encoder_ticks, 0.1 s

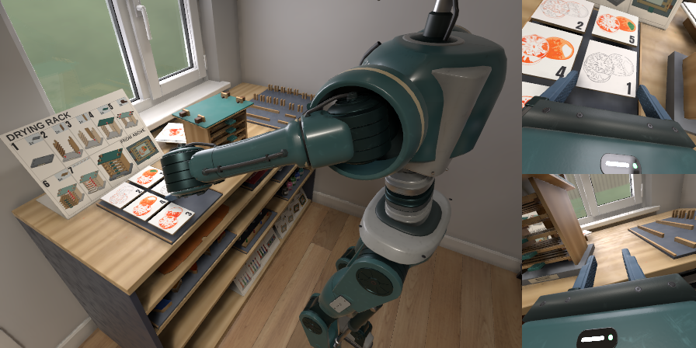R joints 29 41 -77 88 113 57 125, 541 -208 63, 100 4 0, 4 -100 -1, 46. L joints 70 36 -113 83 8 -51 -71, 609 243 30, 78 14 -61, 19 -98 1, 106. Torso joints 479. Base. Camera -99 638 654, 52 -60 -60, -76 -64 -2
2374,2514,1170,3052,3328,2701,3465,46,2842,2461,764,2989,2142,1467,1243,106,479,0,0,2048

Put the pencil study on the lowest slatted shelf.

2374,2514,1170,3052,3328,2701,3465,46,2843,2461,764,2990,2142,1467,1243,88,479,0,0,2048
